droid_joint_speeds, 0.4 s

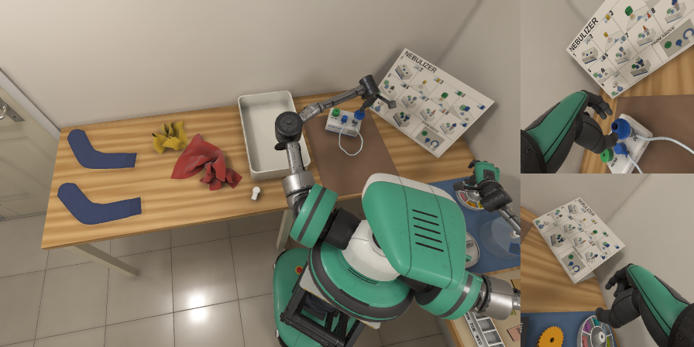R joints 149 77 -137 131 42 -47 63, 537 -245 1032, 44 -1 -90, 89 17 43, 25, tips 15 19 124, 15 74 125, 6 44 74, -10 40 66, -21 39 59. L joints 111 45 -92 83 77 -68 27, 650 209 1039, 1 11 -99, -98 22 1, 34, tips 15 -22 124, 24 -71 125, 6 -72 125, -10 -40 66, -22 -40 59. Torso joints 220. Base. Camera -311 203 1997, 42 22 -88, 48 -88 1

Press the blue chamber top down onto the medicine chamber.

[0.00, 0.00, 0.00, 0.00, 0.00, 0.00, 0.00, 0.74, 0.000, 0.000, 0.000, 0.000, 0.000, 0.000, 0.000, 0.000, 0.000, 0.000, 0.000, 0.000, 0.000, 0.000, 0.000, -0.01, 0.01, 0.00, 0.01, -0.01, 0.01, 0.00, 0.64, 0.000, 0.000, 0.000, 0.000, 0.000, 0.000, 0.000, 0.000, 0.000, 0.000, 0.000, 0.000, 0.002, 0.003, 0.003, 0.000, 0.000, 0.000, 0.000]
